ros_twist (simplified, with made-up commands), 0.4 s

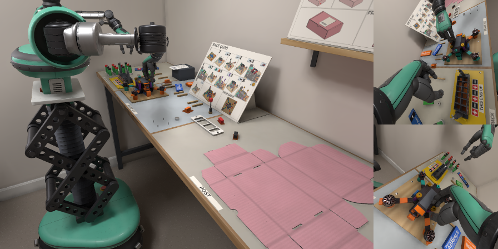R 419 75 94, 0 0 -100, -20 98 0, 21, tips 15 29 124, 23 65 126, 6 64 125, -10 40 66, -22 39 59. L 384 354 185, 0 0 -100, -64 77 0, 21, tips 15 -22 125, 15 -72 125, 6 -44 75, -10 -40 66, -21 -39 60. Base. Camera 2 -1163 494, 40 79 -47, 89 -46 -1

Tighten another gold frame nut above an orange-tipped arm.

right_twist: {linear: {x: -0.001, y: 0.000, z: -0.003}, angular: {x: 0.00, y: 0.00, z: 0.00}}
right_gripper: {position: 0.018}
right_thumb: {thumb_x: 0.000, thumb_y: 0.005, thumb_z: 0.000}
right_index: {index_x: 0.000, index_y: -0.008, index_z: 0.000}
right_middle: {middle_x: 0.000, middle_y: -0.005, middle_z: 0.000}
right_ring: {ring_x: 0.000, ring_y: 0.000, ring_z: 0.000}
right_little: {little_x: 0.000, little_y: 0.000, little_z: 0.000}
left_twist: {linear: {x: 0.000, y: 0.000, z: 0.000}, angular: {x: 0.00, y: 0.00, z: 0.00}}
left_gripper: {position: 0.021}
left_thumb: {thumb_x: 0.000, thumb_y: 0.000, thumb_z: 0.000}
left_index: {index_x: 0.000, index_y: 0.000, index_z: 0.000}
left_middle: {middle_x: 0.000, middle_y: 0.000, middle_z: 0.000}
left_ring: {ring_x: 0.000, ring_y: 0.000, ring_z: 0.000}
left_little: {little_x: 0.000, little_y: 0.000, little_z: 0.000}
cmd_vel: {linear: {x: 0.000, y: 0.000}, angular: {z: 0.000}}
